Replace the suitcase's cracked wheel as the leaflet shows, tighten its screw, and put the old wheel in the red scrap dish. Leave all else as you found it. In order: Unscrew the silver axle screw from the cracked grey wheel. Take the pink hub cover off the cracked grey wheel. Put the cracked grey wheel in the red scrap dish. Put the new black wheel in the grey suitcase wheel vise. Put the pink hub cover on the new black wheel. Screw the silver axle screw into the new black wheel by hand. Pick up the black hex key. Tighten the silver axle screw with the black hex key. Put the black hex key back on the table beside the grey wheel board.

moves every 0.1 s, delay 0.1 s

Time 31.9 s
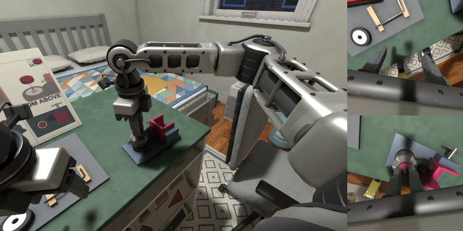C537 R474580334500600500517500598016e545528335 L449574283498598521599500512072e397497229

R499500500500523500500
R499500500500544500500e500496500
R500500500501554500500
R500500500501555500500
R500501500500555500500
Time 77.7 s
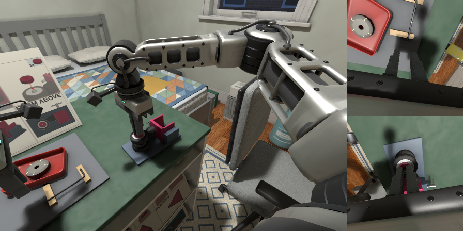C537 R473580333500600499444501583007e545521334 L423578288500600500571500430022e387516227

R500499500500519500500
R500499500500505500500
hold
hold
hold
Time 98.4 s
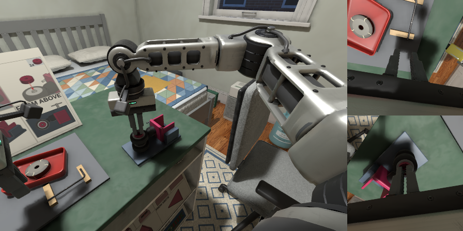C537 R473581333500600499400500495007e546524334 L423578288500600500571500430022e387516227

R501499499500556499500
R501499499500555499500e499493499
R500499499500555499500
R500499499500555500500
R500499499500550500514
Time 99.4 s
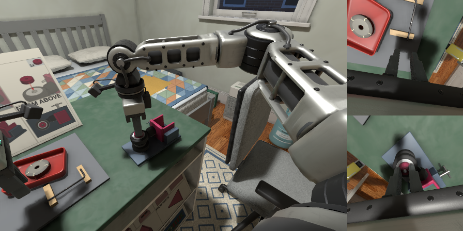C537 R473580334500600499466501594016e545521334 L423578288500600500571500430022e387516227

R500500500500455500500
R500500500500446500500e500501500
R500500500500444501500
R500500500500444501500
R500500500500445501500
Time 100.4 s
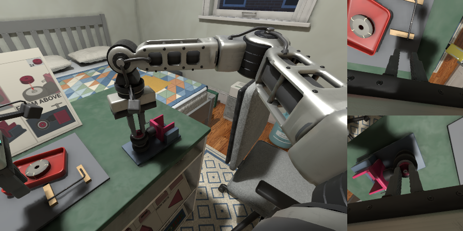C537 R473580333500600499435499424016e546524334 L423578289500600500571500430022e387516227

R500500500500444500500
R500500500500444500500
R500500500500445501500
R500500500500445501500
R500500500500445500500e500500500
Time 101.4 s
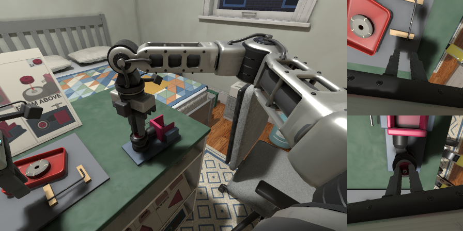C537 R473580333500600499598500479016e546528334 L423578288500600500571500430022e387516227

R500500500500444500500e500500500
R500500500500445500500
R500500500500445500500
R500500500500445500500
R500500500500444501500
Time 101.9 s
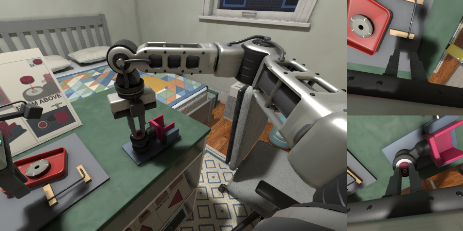C537 R473580333500600499575500566016e545529335 L423578288500600500571500430022e387516227

R500500500500444501500e500500500
R500500500500450500500
R500500500500470500500
hold
R500500500500499500500
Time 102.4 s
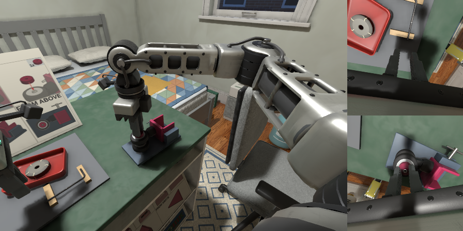C537 R473580333500600499517501599016e546529335 L423578288500600500571500430022e387516227

hold
R500500500500500500484
hold
hold
R500500500
R500500500500505500500
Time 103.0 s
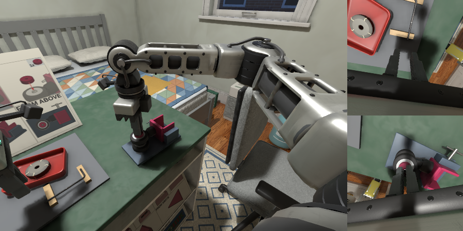C537 R473580333500600499516501599007e546529335 L423578288500600500571500430022e387516227

R500500500500525500500
R500500500500545499500
R500500500500554499500
R500500500500555500500e501497500
R500500500500556500500
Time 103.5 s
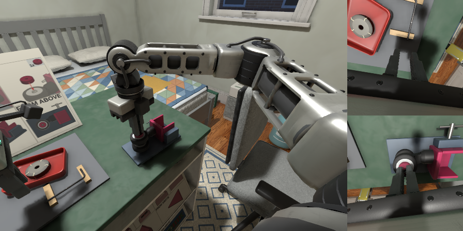C537 R473581333500600499574500568007e545529335 L423578288500600500571500430022e387516227

R500500501500556500500
R500500501500555499500
R500500501500555499500e499494499
R501500501500556499500
R501500501501556500500
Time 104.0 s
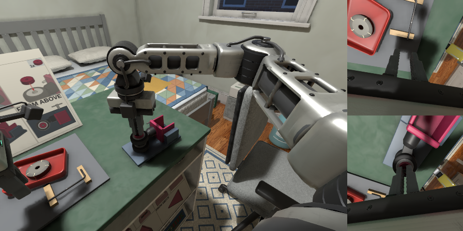C537 R473580333500600499592499461007e545526334 L423577288500600500571500430022e387516227

R501500501501555500500
R501500500500555499500
R501500500500556499500
R501500500500556499500
R501500500500555499500
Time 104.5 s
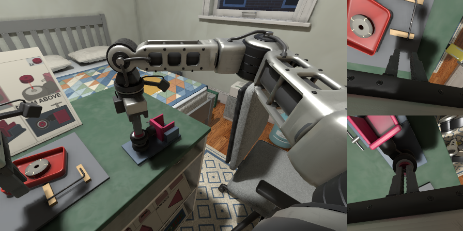C537 R473580333500600499524499403007e546526334 L423577288500600500571500430022e387516227

R501500500500555499500e500495500
R501500500500556499500
R501500500500556499500
R501500500500555499500
R501500499500555499500e501495499
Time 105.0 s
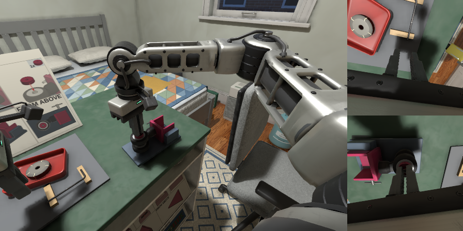C537 R473581334500600499429500430007e545526334 L423579288500600500571500430022e387517227

R501500499500555500500
R501500499500555500500
R501499499500556499500
R501499499499556499500
R501499499499555499500e499494499
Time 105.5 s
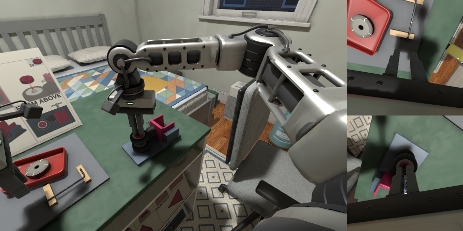C537 R473580333500600500406500535007e546523334 L423578288500600500571500430022e387516227

R500499499500555500500
R500499499500555500500
R500499499500550500514
R500499500499531500509
hold
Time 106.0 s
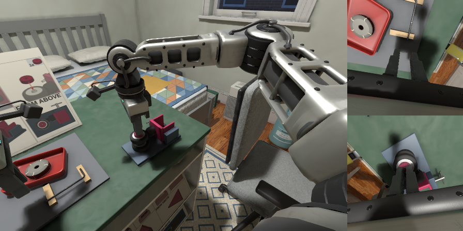C537 R473580333500600500465500594021e546521334 L423578288500600500571500430022e387516227

hold
R500501500500495499500
R500500500500477500500
R500500499500458500500
R501500500500450500500
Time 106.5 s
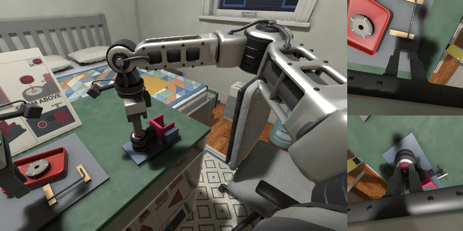C537 R473580333500600499448501585016e545522334 L423578289500600500571500430022e387516227

R500500500500448501500e501500500
R500500500500448501500
R500500500500449500500
R500500500500449500500
R500500500500449501500
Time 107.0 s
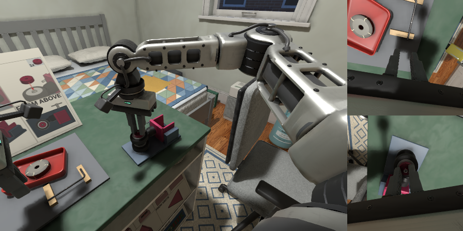C537 R473580333500600499400500506016e545523334 L423578288500600500571500430022e387516227

R500501500500449501500
R500500500500449500500
R500500500500448500500
R500500500500448501500e500500500
R500500500500449501500
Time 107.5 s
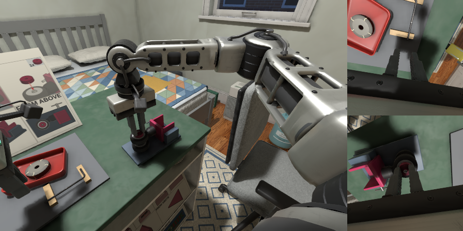C537 R473580333500600499438499422016e546525334 L423578288500600500571500430022e387516227

R500500500500449501500
R500500500500449500500
R500500500500449500500
R500500500500448500500
R500500500500448501500
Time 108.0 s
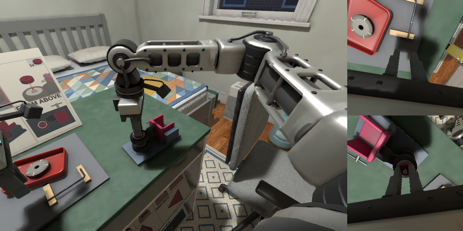C537 R474580333500600499537499407016e545527334 L423578288500600500571500430022e387516227

R500500500500449501500e500499500
R500500500500449500500
R499500500500449500500
R500500500500454500500
R500500500500472500500
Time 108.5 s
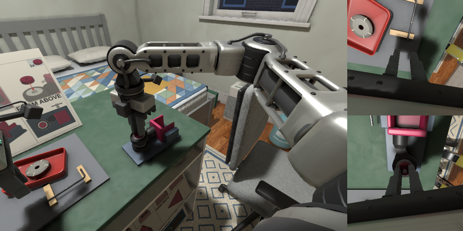C537 R473581333500600499594500467016e545528334 L423578288500600500571500430022e387517227

R500500500500490500500
hold
hold
R500500500500500500484
hold
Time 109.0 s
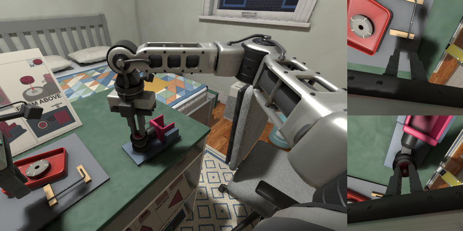C537 R473581333500600499599500483007e545528334 L423578288500600500571500430022e387516227

hold
hold
R500500500500505500500
R500500500500524500500
R500500500500542500500
R501500500500550500500
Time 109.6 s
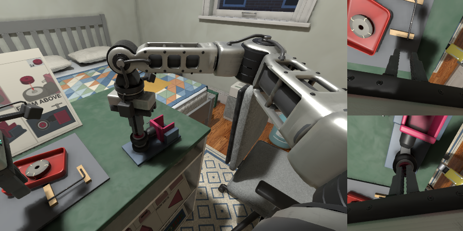C537 R473581333500600499588500452007e545528334 L423578288500600500571500430022e387516227

R501500500500551500500e501494499
R500500500500551499500
R500500500500551499500
R500500500500552500500
R500500500500552500500
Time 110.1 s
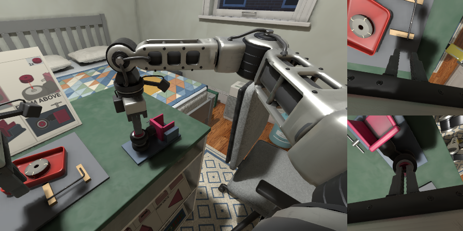C537 R473580333500600499521499402007e545525334 L423577288500600500571500430022e387516227

R500500500500551500500
R500500500500551499500
R501500500500551499500
R501500500500551500500e500496500
R501500500500551500500
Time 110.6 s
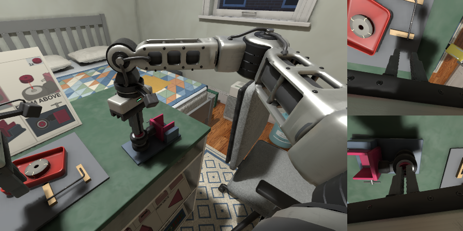C537 R473580333500600499432499427007e546524334 L423577288500600500571500430022e387516227

R500500500500552499500
R500500500500552499500
R501500500500551499500e500494499
R501500500500551500500
R501500500500551499500
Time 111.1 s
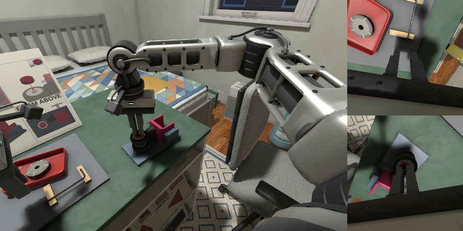C537 R473581333500600499401500513007e546523334 L423578288500600500571500430022e387516227

R501500500500552499500
R501500500500552499500
R500500500500552500500
R500500500500547500514
R500500500500528500508
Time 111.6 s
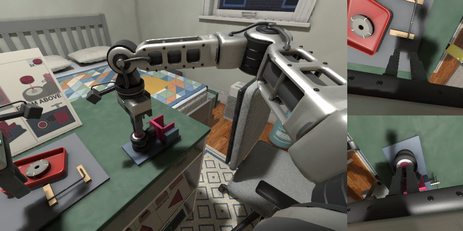C537 R473581333500600500454500589007e546522334 L423578288500600500571500430022e387516227

hold
hold
R500499500500500500500
hold
R500500500
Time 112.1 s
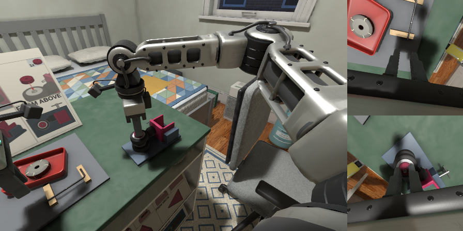C537 R473580333500600500468500595015e546522334 L423578288500600500571500430022e387516227

hold
hold
R501489500500497501500 L503502502
R502478500500492504506 L506503505
R503476499500482509500e519494498 L508505507
R505482498501472514500e530499497 L509506508
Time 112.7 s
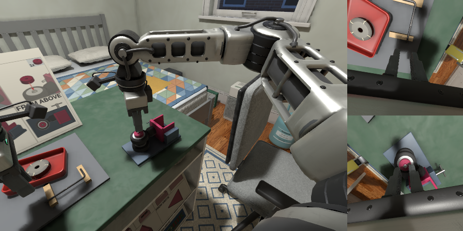C537 R474573333491600499451496587021e550520333 L426580291500600500571500430022e388517229

R506485498503467517500 L510507509
R506486498505466518500 L512507510
R506487498507466518500 L512507511
R506487498509467518500 L512508511
R506487498512468518500 L511507510
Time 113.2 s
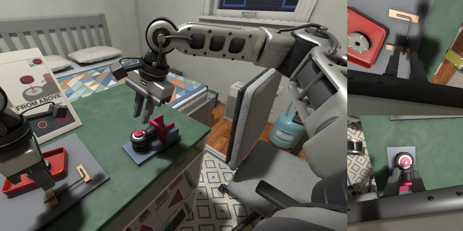C537 R477566332462593495417469546021e569525330 L431583296500600500572500430022e392518237

R506487498514469519500 L510506508
R506486498516470519500 L509505507
R506485498517471519500 L508505506
R506486498518473518500 L506504505
R506488498518477516500 L504503504
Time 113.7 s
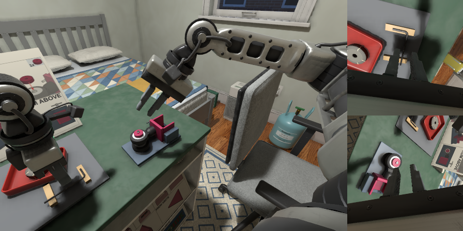C537 R481558331435576492425435485021e586531323 L436586300500600500571500430022e395520242

R505490499515482513500 L502502503
R504492500511488510500
R502496499506494505500 L500500500
R500499499502498502500
hold
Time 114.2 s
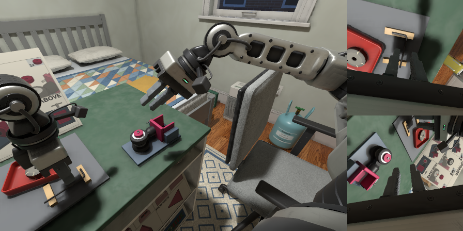C537 R482555331426567491441429460021e592532319 L436586300500600500571500430022e395520242

hold
L500511500
L500523501500499500500
L500526501
L500521501500499500500
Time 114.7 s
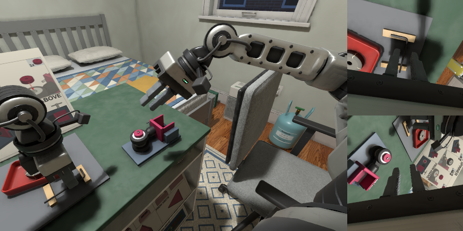C537 R482555331426567491441429461021e592532319 L436594301500600500572500431022e395524243

L500513500
hold
L500500500
hold
L500500500501500500478
hold
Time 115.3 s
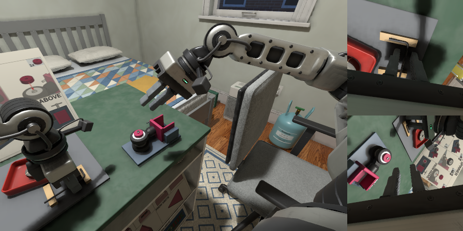C537 R482555331426567491441429461021e592532319 L436597301500600500572500431008e395526244

L500500500500500500500
hold
hold
hold
L500488500
L502475501500498499500
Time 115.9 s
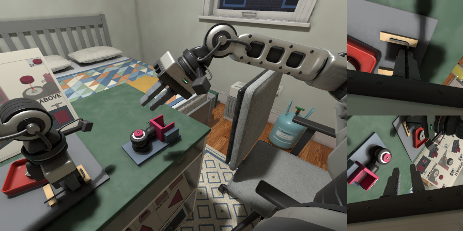C537 R482555331426567491441429461021e592532319 L436597301500600500573500431004e395525243

L508465508502491496500e501483497
L515463515505482491500e502486499
L521466522506476487500e502491500
L524471525506472484500e503495502
L526474526504471482500
